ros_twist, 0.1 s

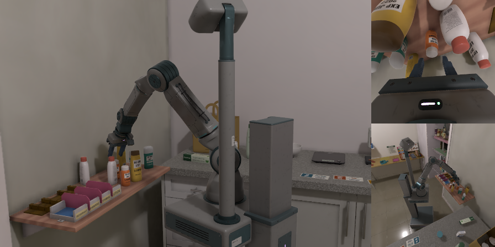R 648 99 1050, 50 -2 -86, 4 100 0, 48. Base. Camera -866 1088 1501, 71 -68 -17, -69 -72 -2

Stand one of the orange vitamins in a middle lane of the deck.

twist: {linear: {x: 0.006, y: -0.003, z: -0.022}, angular: {x: 0.00, y: 0.00, z: 0.00}}
gripper: {position: 0.048}
cmd_vel: {linear: {x: 0.000, y: 0.000}, angular: {z: 0.00}}
